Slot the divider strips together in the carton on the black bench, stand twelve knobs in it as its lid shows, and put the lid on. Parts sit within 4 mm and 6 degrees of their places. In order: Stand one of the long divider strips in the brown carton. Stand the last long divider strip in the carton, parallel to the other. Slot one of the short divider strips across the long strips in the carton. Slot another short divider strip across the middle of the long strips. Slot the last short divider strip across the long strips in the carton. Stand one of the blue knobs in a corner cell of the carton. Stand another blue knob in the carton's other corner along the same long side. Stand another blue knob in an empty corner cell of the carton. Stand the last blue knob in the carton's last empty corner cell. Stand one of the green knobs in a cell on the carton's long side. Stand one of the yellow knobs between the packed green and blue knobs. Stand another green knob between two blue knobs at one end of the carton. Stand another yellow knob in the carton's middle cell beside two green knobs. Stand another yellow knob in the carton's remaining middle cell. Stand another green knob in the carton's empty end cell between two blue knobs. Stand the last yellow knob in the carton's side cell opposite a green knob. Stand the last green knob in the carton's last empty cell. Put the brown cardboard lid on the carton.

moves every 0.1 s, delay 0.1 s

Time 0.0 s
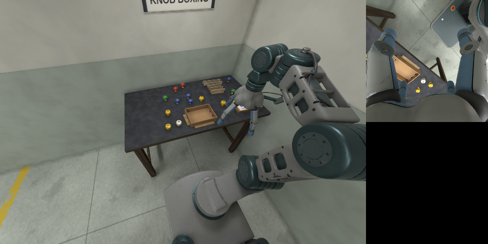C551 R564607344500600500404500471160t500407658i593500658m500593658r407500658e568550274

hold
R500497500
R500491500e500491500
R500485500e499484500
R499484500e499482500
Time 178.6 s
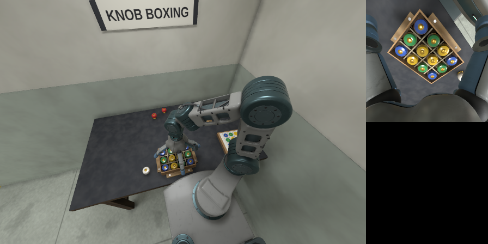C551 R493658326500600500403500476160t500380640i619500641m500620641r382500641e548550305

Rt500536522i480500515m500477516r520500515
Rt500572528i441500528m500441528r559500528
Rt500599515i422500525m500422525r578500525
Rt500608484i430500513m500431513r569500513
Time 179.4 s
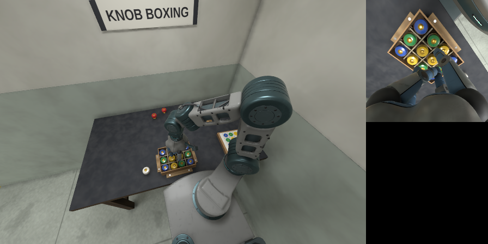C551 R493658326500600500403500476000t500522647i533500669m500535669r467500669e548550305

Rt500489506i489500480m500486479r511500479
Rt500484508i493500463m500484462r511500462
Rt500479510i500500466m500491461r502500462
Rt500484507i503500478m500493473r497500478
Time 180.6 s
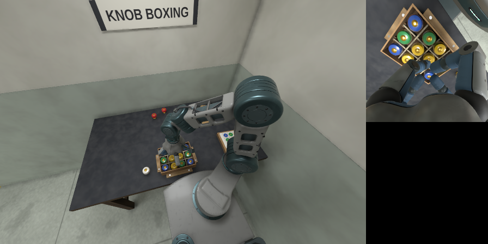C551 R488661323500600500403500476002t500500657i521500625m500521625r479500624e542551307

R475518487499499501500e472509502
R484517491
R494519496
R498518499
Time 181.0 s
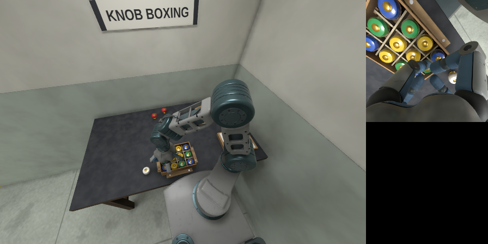C551 R478669318500600500403500475002t500500657i521500625m500521625r479500624e529555309

R500512501
R501506501
R500502503
R499500505
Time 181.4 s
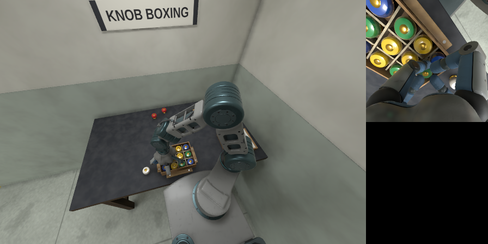C551 R477675318500600500403500475002t500500657i521500625m500521625r479500624e525557310

R499500505
R499500504
R499500504
hold
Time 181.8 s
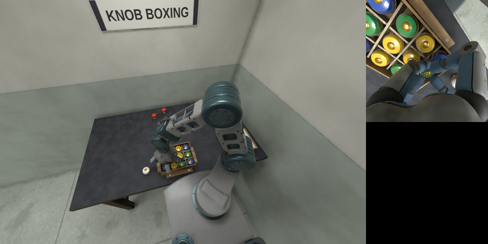C551 R477675319500600500403500475002t500500657i521500625m500521625r479500624e525557310

hold
R500499499
R500498497t500500501
R501493496
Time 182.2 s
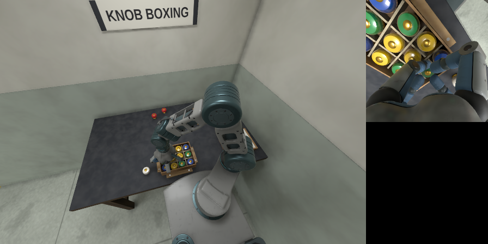C551 R477675320500600500403500475002t500500657i521500625m500521625r479500624e525557311

R501486497
R501486499t500500499
R500493500
hold
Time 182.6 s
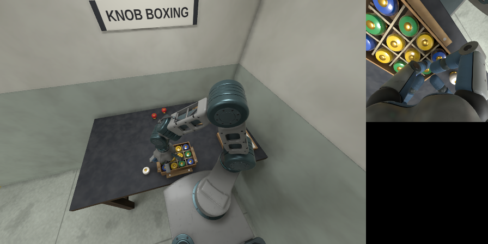C551 R477670319499600500403499475002t500500658i521500625m500521625r479500624e528555310

R500500500
hold
R500497500
R502485501
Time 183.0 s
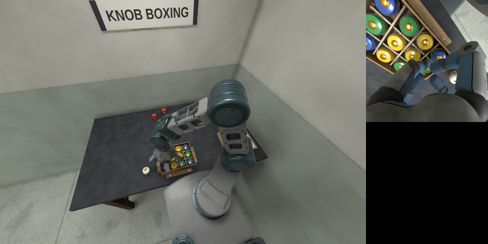C551 R477670319500600500403500475002t500500657i521500625m500521625r479500624e529555310

R506472503
R519469508500501499500
R531474513
R536487515
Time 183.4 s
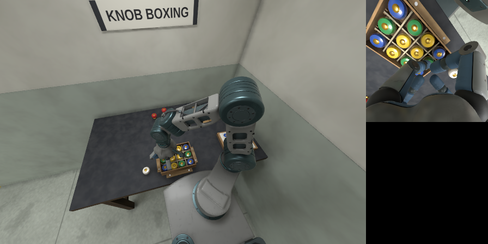C551 R480660320500600500403500475002t500500657i521500625m500521625r479500624e537552308

R532498514
R519502508
R506501503
hold
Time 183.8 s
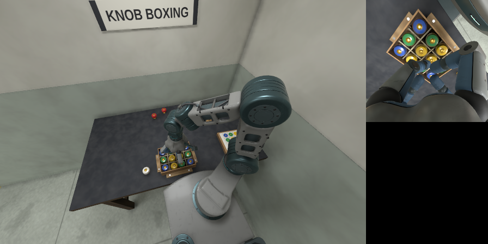C551 R493657325500600499403500476002t500500657i521500625m500521625r479500624e548550306

R499500500501500500500
hold
R500500500
Rt500494503i503500504m500503504r497500505
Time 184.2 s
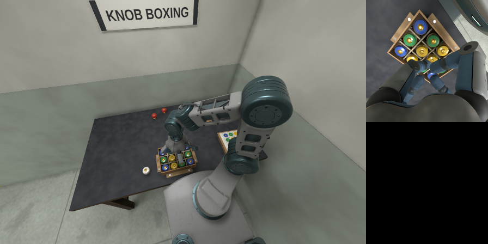C551 R493658326500600500403500476002t500500657i521500625m500521625r479500624e548550306

Rt500463510i523500522m500523522r477500522
Rt500422505i563500529m500562529r438500529
Rt500401486i583500515m500583515r417500515
Rt500422476i574500496m500574496r426500496
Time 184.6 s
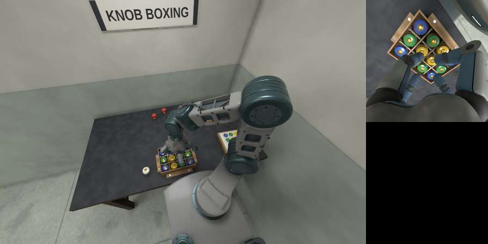C551 R493658326500600500403500476063t500461668i543500647m500543646r457500646e548550306

Rt500456477i544500487m500544487
Rt500481486i523500488m500523488r477500488
hold
hold
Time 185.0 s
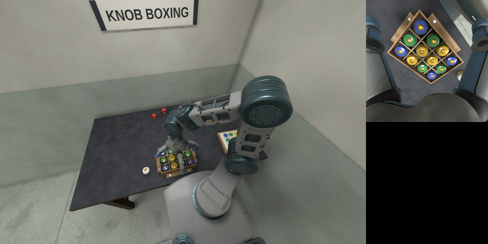C551 R493658326500600500403500476160t500382642i616500643m500616643r384500643e548550306

R513501505i502500498
R528502510r499500499
R501500500
hold
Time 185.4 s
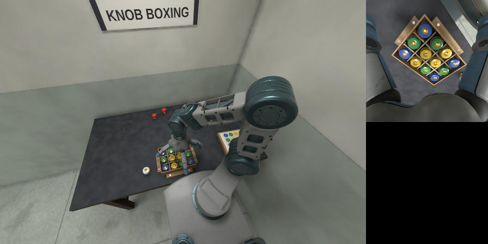C551 R498658328500600500403500476160t500379639i621500639m500622639r379500640e552550304

hold
hold
hold
R501500503
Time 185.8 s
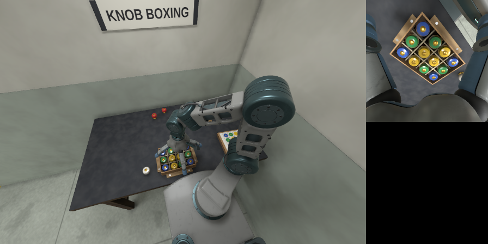C551 R495658326500600500403500476160t500379639i621500640m500622639r378500639e549550305

R511501517
R525502532
R539503535
R548504530500501500500
